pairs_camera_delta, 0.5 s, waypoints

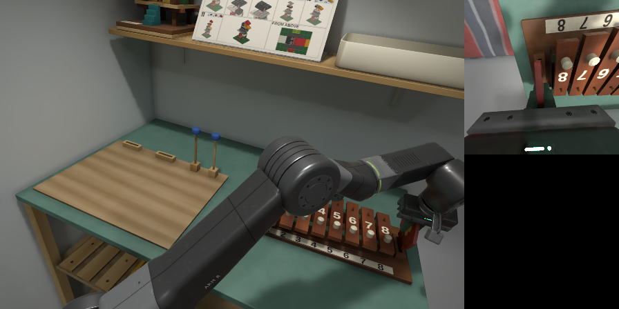R 468 196 745, 6 60 80, -93 -26 26, 7. Base. Camera 606, 9 -85 -51

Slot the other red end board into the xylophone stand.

position x=-1 y=+9 z=+6 rotation rx=+0.0 ry=-0.1 rz=+0.0 grip=-7
